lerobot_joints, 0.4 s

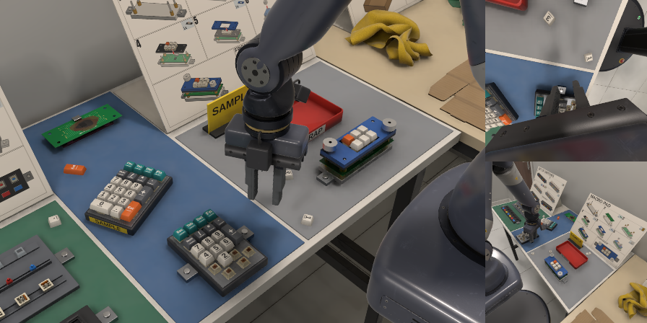R joints -18 37 114 8 31 -101, 368 115 871, -5 6 -100, -93 -37 2, 28. Torso joints 539. Base. Camera -10 604 1477, 49 -57 -66, -76 -65 0
{"j1.pos": -17.8, "j2.pos": 37.3, "j3.pos": 113.6, "j4.pos": 7.6, "j5.pos": 30.9, "j6.pos": -100.6, "grip.pos": 25, "t1.pos": 539.4, "forward.pos": 0.0, "left.pos": 0.0, "turn_left.pos": 0.0}

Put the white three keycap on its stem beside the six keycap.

{"j1.pos": -1.3, "j2.pos": 40.5, "j3.pos": 109.9, "j4.pos": 8.1, "j5.pos": 34.8, "j6.pos": -140.4, "grip.pos": 25, "t1.pos": 539.4, "forward.pos": 0.0, "left.pos": 0.0, "turn_left.pos": 0.0}
